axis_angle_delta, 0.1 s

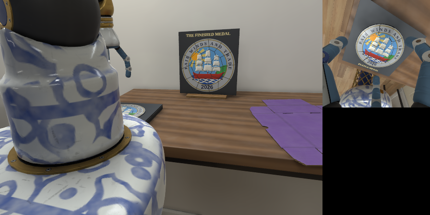R 464 175 130, 0 -1 -100, -4 -100 1, 118, tips 0 -67 147, 58 34 147, -58 34 147. Base. Camera -176 -211 246, 90 31 -30, 31 -95 -5

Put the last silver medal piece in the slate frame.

position: 0.2 -0.7 0.6; rotation: -0.08 -0.11 0.99 0.6; gripper: 11.9; thumb: 0.0 0.1 0.0; index: 0.0 0.0 0.0; middle: 0.0 0.0 0.0
base: 0.0 0.0 0.0
